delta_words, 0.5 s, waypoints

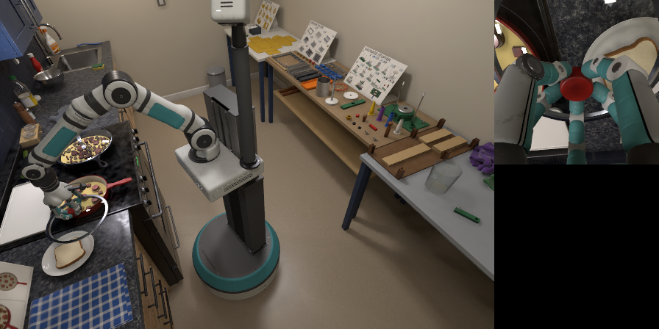R -777 854 660, 0 100 0, -65 0 -76, 29, tips 0 -22 146, 21 -7 147, 13 18 147, -13 18 147, -21 -7 146. Base. Camera 1125, -5 70 72, 100 7 0

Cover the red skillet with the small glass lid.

R left 65 down 1 away 128 cw 12 close 14t500522487i471510481m482475481r519475481l527509482 B500500500
